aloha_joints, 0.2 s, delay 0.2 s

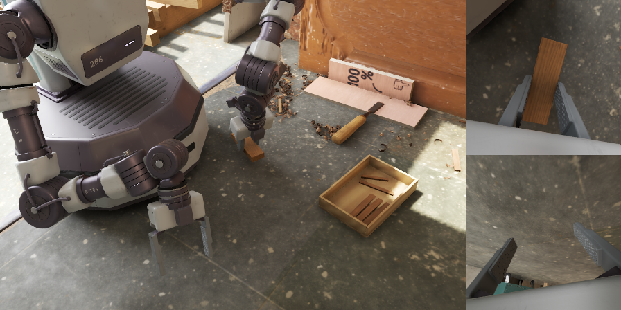R joints 21 21 -36 111 2 -110 46, 505 -215 104, 34 -34 -88, 31 92 -24, 104. L joints 86 24 -120 104 -71 5 145, 365 185 73, -31 13 -94, 41 91 0, 39. Torso joints 15. Camera 980 -510 862, -52 54 -66, 77 63 -10
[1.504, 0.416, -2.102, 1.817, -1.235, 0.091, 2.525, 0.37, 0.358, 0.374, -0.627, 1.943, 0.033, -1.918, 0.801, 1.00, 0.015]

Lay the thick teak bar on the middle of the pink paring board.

[1.579, 0.522, -2.244, 1.839, -1.252, -0.060, 1.895, 0.29, 0.359, 0.374, -0.625, 1.947, 0.033, -1.923, 0.798, 1.00, 0.013]
